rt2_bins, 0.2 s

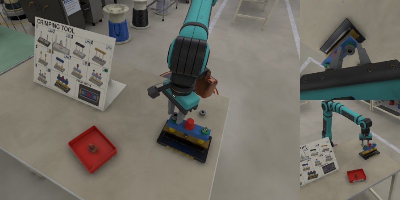R 739 138 124, 0 0 -100, -49 -87 0, 36. Base. Camera 1091 219 564, -61 -31 -73, -48 88 3

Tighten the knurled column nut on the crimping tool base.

0 128 129 128 128 128 88 255 128 128 128
